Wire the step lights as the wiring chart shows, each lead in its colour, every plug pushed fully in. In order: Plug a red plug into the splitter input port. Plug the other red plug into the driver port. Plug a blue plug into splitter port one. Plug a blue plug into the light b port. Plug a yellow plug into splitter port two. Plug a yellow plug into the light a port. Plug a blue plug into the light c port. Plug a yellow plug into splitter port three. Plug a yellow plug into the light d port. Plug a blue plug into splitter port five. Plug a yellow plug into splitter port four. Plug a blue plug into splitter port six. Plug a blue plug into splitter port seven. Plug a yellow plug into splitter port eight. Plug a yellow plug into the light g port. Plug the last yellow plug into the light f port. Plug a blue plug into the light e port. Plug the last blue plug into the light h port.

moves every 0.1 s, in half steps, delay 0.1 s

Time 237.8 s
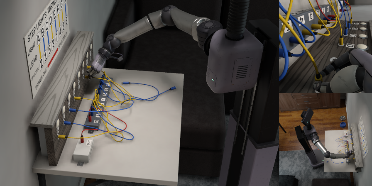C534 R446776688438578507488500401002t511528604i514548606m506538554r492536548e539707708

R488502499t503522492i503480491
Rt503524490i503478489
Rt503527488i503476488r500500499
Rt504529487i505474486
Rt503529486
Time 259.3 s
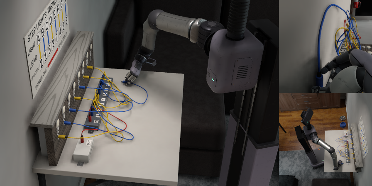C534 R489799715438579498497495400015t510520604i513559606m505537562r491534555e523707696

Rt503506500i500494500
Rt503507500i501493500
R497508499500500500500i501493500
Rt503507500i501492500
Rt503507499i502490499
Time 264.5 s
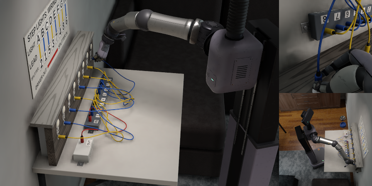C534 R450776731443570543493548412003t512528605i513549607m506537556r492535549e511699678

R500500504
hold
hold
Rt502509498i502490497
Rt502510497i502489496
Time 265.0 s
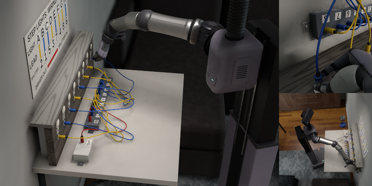C534 R450776731443570543493548412002t511529605i513549607m506537556r492535549e511699678

Rt502511497i502488496m500500499
Rt501508497i501491497
R499500498t502512496i502488496
Rt502516494i502484494r500500499
R497500499t503516495m500500499
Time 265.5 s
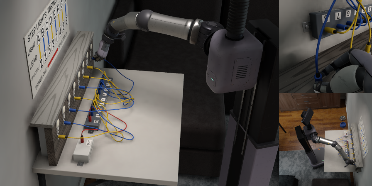C534 R450776732443570543493548412002t511529605i513549606m506537555r492535549e511699678

R495500498t503517494i503482493m500500498r500501498
R493502499t504520493i504480492
R491502500t504522491i505477490
R491502500t504525489i505475488
Rt504527487i506472486
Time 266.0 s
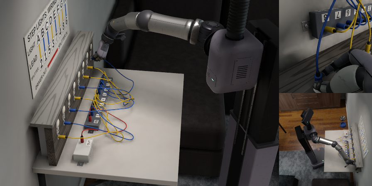C534 R450775731443570543493548412001t511529605i513549606m506537553r491536547e511700679

Rt504529486i506470484
hold
hold
R491502500
R489502500
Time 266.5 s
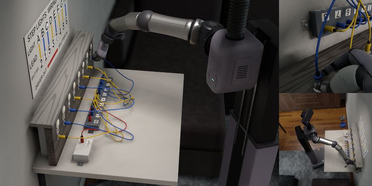C534 R449775732443570543493548412000t511530604i514548606m506537553r492536547e511700679

R485500500
R482500499
R482502499
hold
hold
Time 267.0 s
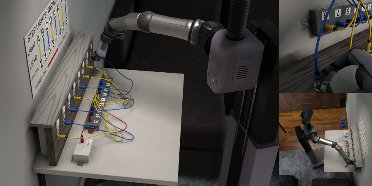C534 R449775732443570543493548412000t511530604i514549606m506537553r492536547e512702680

hold
R483502497
R483504497
R482504495
hold
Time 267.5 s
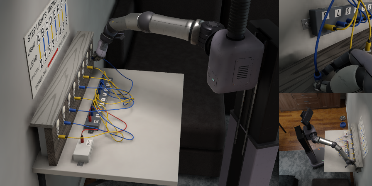C534 R448775732443570543493548412000t512530604i514549606m506537553r492536547e512702680

R482504495
hold
hold
hold
hold
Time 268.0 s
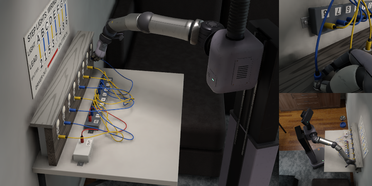C534 R447776732443570543492548412000t512530604i514549606m506537553r492536547e512702680

R494502496t504526488i505472486
R498502496t501512496i501487495
R500502496t500499500i500501500
R502500495t500498500i501502500
R513488485t500498500i500503500
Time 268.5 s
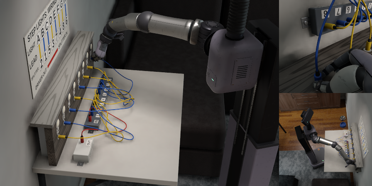C534 R448776732443570543492548412003t512528605i513550607m506537553r492536547e512702679

R531474476t500497500i500503500
R560458463496500502500t500492499i499509499m500499502r500499503e493404464
R589452454492500501500t501493500m500500504r500498505e502390464
R617462453481500502500m500500503r500498506e517394484
R636478456469502503500m500499506
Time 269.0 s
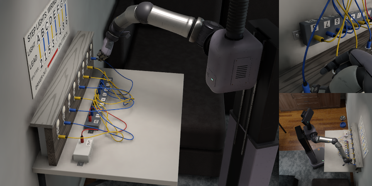C534 R458769726442570541492546411014t512521604i513558606m506537556r492535551e510688674

R647490457457502506500i499500500m500500505r500499503
R651498460449502507500i500499500m500500505r500500502
R649502461446502506500m500500502
R642504461450502505500r500500501
R631504464462502504500m499500501
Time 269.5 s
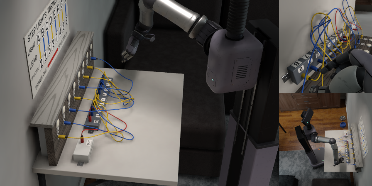C534 R488767717439577519489516402016t513520605i513559606m506536562r492534555e517675680

R613502468475502502500
R589502474486500502500
R565502480
R538502488
R519502494
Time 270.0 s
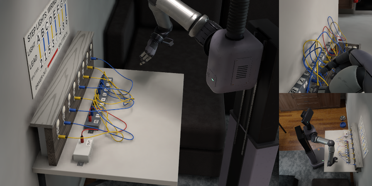C534 R508767711438578508488501401016t513520605i513559606m505536562r492534555e522675687

hold
hold
hold
hold
hold
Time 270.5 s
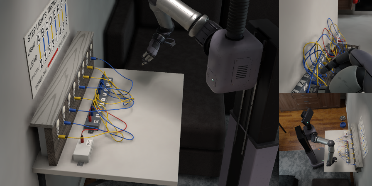C534 R510767711438578508489501401016t513520605i513559606m505536562r492534555e522675688

hold
hold
hold
hold
hold
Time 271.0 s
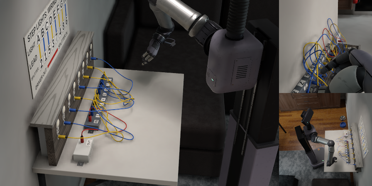C534 R510767711438578508489501401016t513520605i513559606m505536562r492534555e522675688

done
